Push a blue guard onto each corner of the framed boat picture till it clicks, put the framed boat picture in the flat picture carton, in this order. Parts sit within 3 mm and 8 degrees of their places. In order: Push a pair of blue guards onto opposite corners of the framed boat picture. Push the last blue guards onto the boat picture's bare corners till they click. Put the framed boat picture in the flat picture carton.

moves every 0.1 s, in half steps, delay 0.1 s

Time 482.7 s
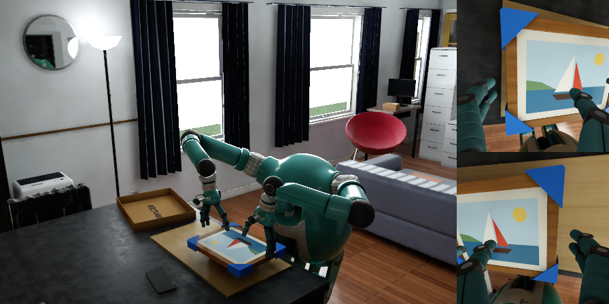C516 R482684640514598485435521573120t500430646i512567647m488568647e452615719 L521684603477597508437479575120t500569645i512432647m488432647e601641568

R524500480500496500500 L528500483500496500500 B502491491
R525500476500496500500 L529500480500496500500 B502490490
R528500472500496500500 L533500479500496500500 B502489489
R530500472500496500500e511492462 L537500479500496500500 B502488488
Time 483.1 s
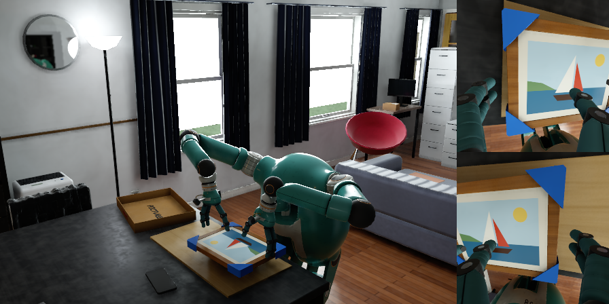C516 R482684639514598485435520573120t500430646i512567647m488568647e450614718 L520684603476597508437479575120t500569645i512432647m488432647e602641569

R534500470500494500500e513490461 L540500476499494498500 B502486487
R535500467498494501500e513492461 L544500475499494498500 B502486487
R537500467497494499500 L546500474500494500500 B503485486
R540500463500494500500 L548500473500494500500 B503485486
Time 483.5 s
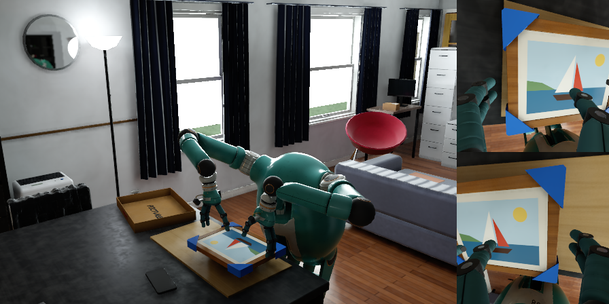C516 R482684639514598485435521573120t500430646i512567647m488568647e449613717 L521684603477597507437479575120t500569645i512432647m488432647e602640571

R541500461500494500500 L546498470500494500500 B503484485
R541500463500494500500 L549500471500494500500 B503484485
R541500463500494500500 L549500471500494500500 B503483484
R541500463500494500500 L549500471500494500500 B503483484
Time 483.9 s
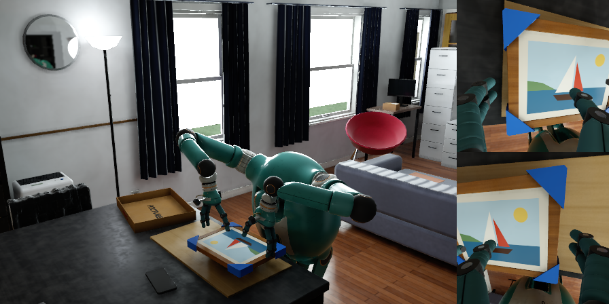C516 R482684639514598485435521573120t500430646i512567647m488568647e447613716 L521684603476597507437479574120t500569645i512432647m488432647e605638575

R541500461500494500500 L551500470499494498500 B503483484
R541500461500494500500e523496455 L551500470499494498500 B503484485
R541500463498494501500e524496457 L549500471500494500500 B503484485
R541500463498494501500e523498459 L549500471500494500500 B503484485
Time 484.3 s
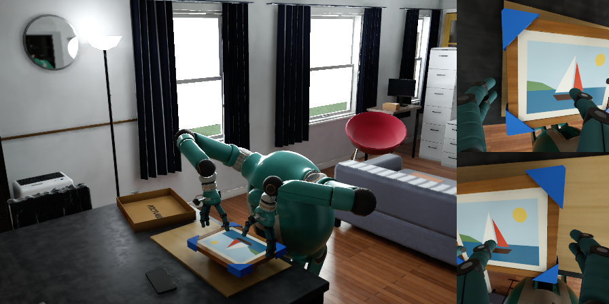C516 R482684639514598486435520573120t500430646i512567647m488568647e446613716 L520684603477597507437480575120t500569645i512432647m488432647e606635581

R538500464499494498500e522504457 L548500473500494500500 B503484485
R537500467499494498500 L546500474500494500500 B502485486
R535498467500494500500 L543498473500494500500 B502486486
R535502469500496500500 L542502475 B502487487
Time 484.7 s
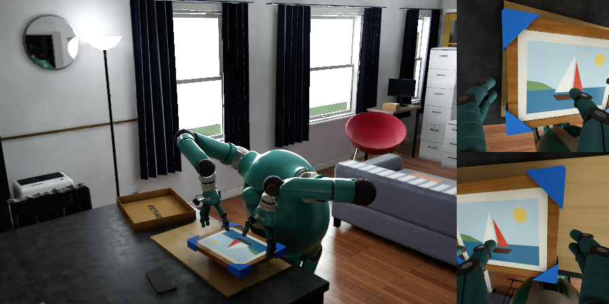C516 R482683639515598485435521573120t500430646i512567647m488568647e446613717 L520683603476597507437479575120t500569645i512432647m488432647e609629589

R532500471500496500500 L538500477500496500500 B503488488
R528500472500496500500 L535500478500496500500 B502488489
R527500475500496500500 L531500480500496500500 B502489490
R524500478498496501500 L530500482499496498500 B502490491
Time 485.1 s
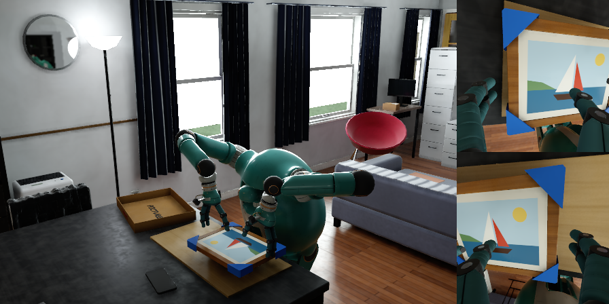C516 R482684639515598485435521573120t500430646i512567647m488568647e446614717 L520684603476597508437479575120t500569645i512432647m488432647e609624598

R521500481 L527500486500496500500 B502492492
R517500483500498500500 L520500486 B501493493
R516500485 L517500489500498500500 B501494495
R511500489500498500500 L512500493 B501496496
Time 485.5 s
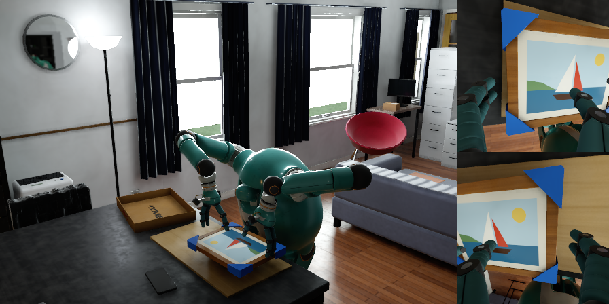C516 R481684640514598485435521573120t500430646i512567647m488568647e447615718 L520684603476597508437479575120t500569645i512432647m488432647e609621603

R506500493 L507500495 B501497497
R503500497 L504500494
hold
hold
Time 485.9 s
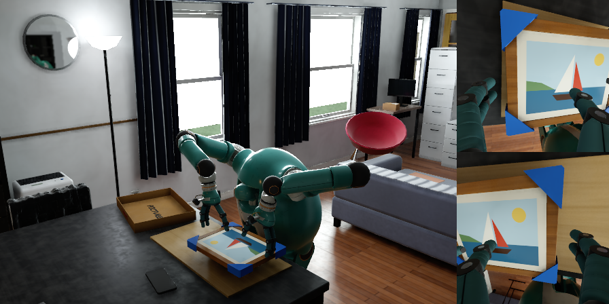C516 R481684640514598485435521573120t500430646i512567647m488568647e447615718 L520684603477597508437479575120t500569645i512432647m488432647e608620605

hold
hold
hold
R500504500 L500502500
R501508497 L501508502
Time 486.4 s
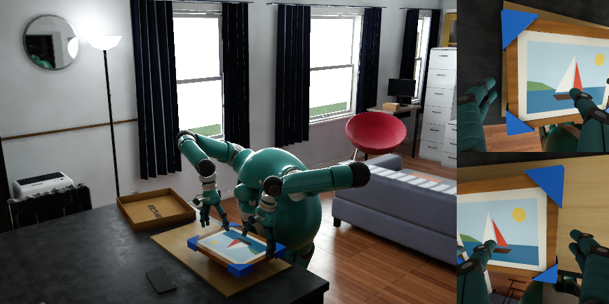C516 R481684640514598485435521573120t500430646i512567647m488568647e447615718 L520684603477597508437479575120t500569645i512432647m488432647e608620605

R502518495 L500516504
R502526493 L498524507
R503532492 L497528508
R505532492 L495528508
